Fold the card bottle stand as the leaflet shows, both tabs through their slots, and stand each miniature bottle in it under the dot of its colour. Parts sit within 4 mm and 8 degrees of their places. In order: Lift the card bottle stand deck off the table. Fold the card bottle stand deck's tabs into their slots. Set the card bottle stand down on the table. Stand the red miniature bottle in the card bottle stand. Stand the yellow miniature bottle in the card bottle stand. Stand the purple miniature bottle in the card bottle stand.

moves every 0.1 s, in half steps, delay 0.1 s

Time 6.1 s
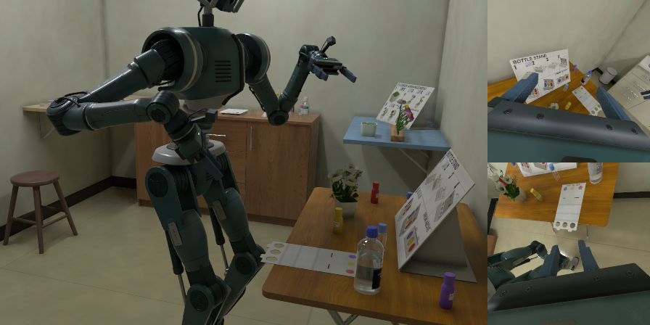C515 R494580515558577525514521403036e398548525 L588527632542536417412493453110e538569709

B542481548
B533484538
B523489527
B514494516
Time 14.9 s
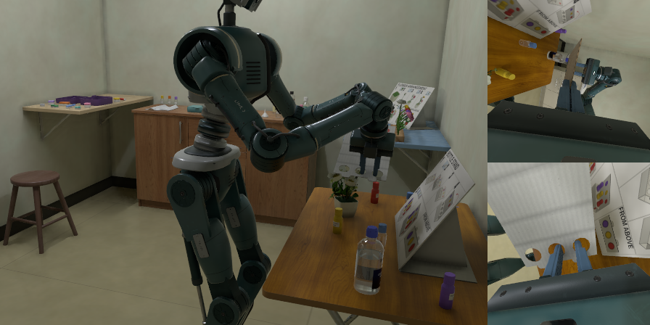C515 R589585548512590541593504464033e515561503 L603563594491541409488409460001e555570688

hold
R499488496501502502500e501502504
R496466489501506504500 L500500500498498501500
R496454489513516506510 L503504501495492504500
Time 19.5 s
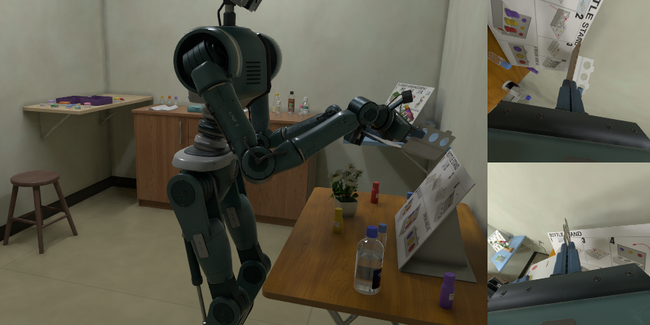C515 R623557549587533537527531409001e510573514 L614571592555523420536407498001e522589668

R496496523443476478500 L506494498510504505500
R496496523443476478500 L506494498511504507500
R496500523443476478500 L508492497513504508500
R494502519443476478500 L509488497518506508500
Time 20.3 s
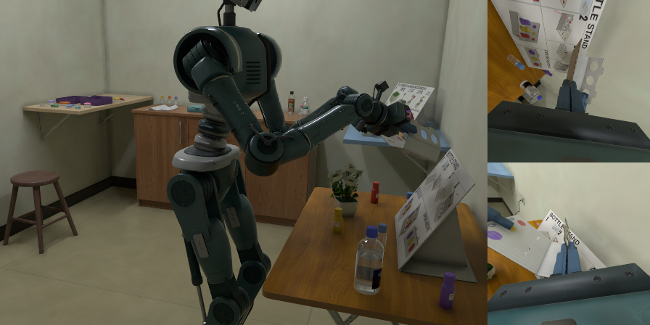C515 R622557558585535538552440439001e513561501 L618566590542551425548417471001e547582664

R496510508443474478500 L519480487533512516500
R498512505446474479500 L520482484534512518500
R499514503446474479500 L522484484532512518500
R500512500451476482500 L520486484530512517500e572434476
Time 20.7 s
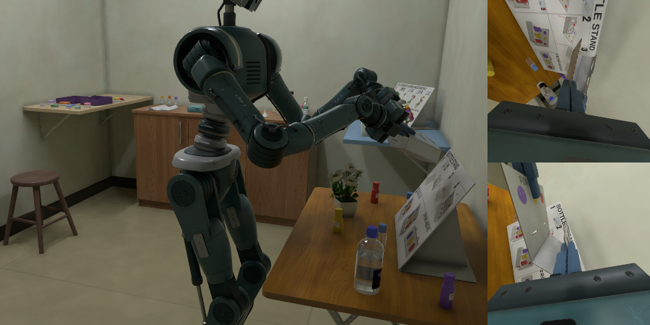C515 R621560560584537539547414479001e514554496 L622562587527572436554434448001e566570658

R499508498459480485500 L514488486526510512500e560438489
R500506500476488492500 L508492493515506507500e535462496
L504498499
hold
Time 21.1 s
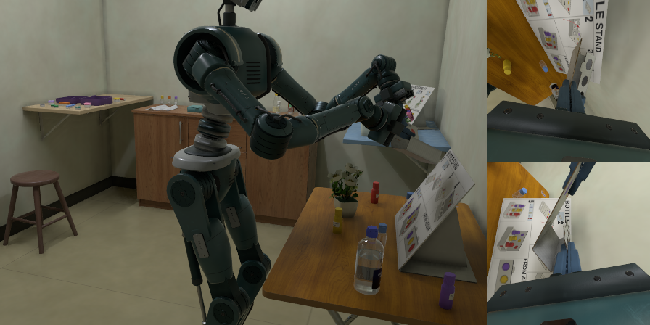C515 R621561560583539540540408506001e515551494 L625559585518582446555446436001e574562656

hold
R497500503485494495500
R496500506472488487500
R495500508464484483500
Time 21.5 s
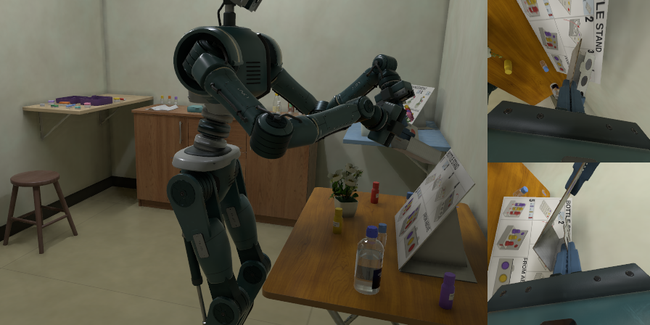C515 R621561560583539539537408514001e515549494 L625559585517582446555446436001e574562656

R495502508462482482500
R495500508464484483500
R495498510469486486500
R496498512474488488500
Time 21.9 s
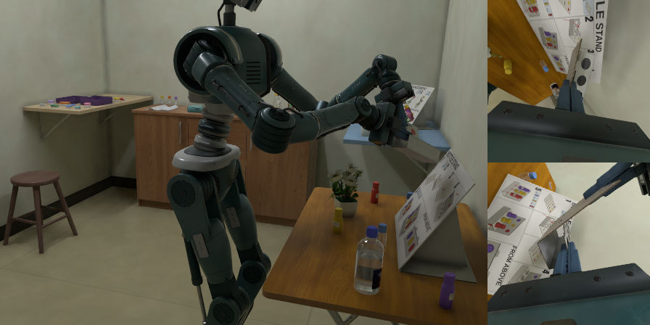C515 R620561562584539539523411539001e516547493 L625559585517582446555446436001e574562656

R498496511477488489500
R496496512478490491500
R494496513477490489500
R492500513477488489500
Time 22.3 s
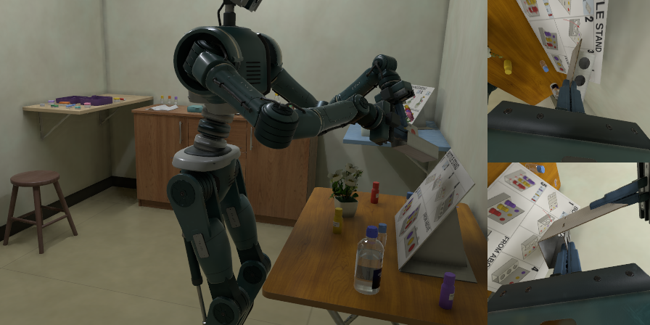C515 R619561565584539539511419557001e518544492 L625559585518582446555446436001e574562656

R492500513477488489500
R495500508485492493500
hold
R500498500
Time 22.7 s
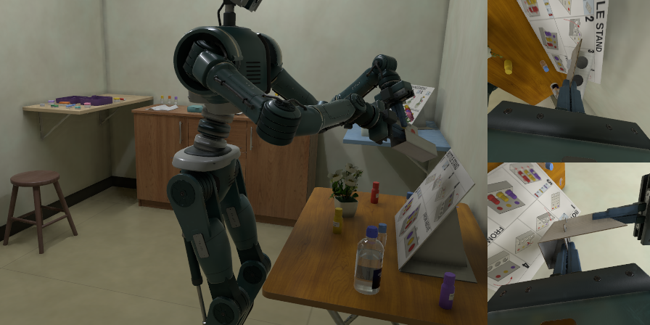C515 R618561566584538539503426568001e519543492 L625559585517582446555446436001e574562656

R504496499
hold
hold
R499498498
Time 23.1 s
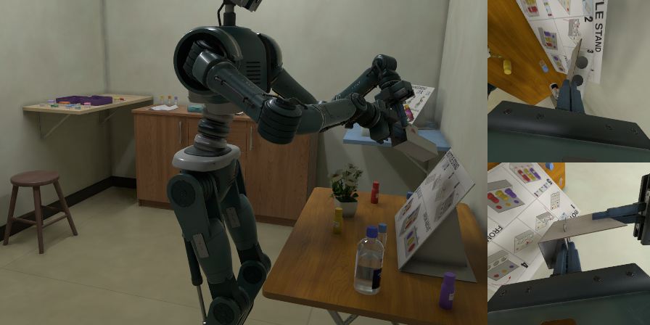C515 R619560566583539539502427568001e519542492 L625559585518582445555446437001e574562656

hold
R500500500500500500515
hold
hold
hold
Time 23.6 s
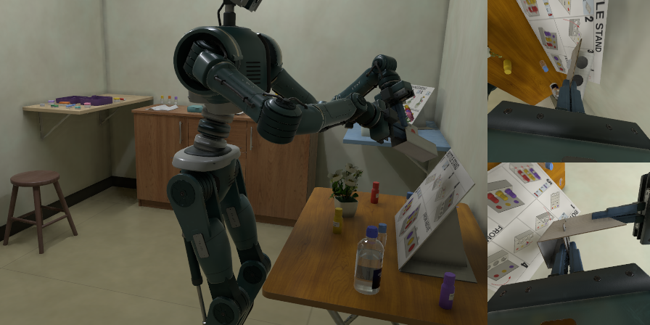C515 R619560566583539539502426568015e519542492 L625560585518582446555446437001e574562656

R495498498
R476488487
R453478475500502500534 L497502499501502497500
R437476455511514507500 L487514488504516492500
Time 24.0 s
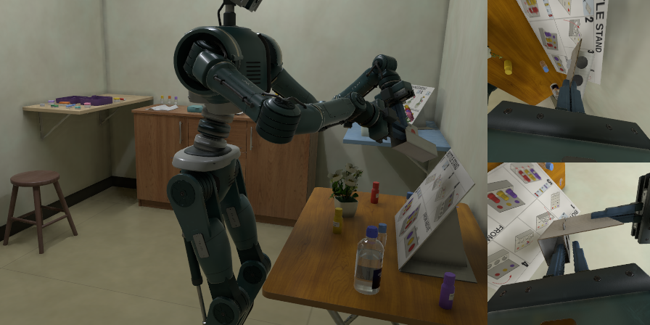C515 R615558565584539539502427568021e515541489 L625560585518582446555446436001e574562656

R431480438524528515500 L475530473506532487500
R439494426535540521500e431508468 L464548460508548482500
R450506420544550527500 L457558452511558477500
R454516421547554530500 L454560451513564476500
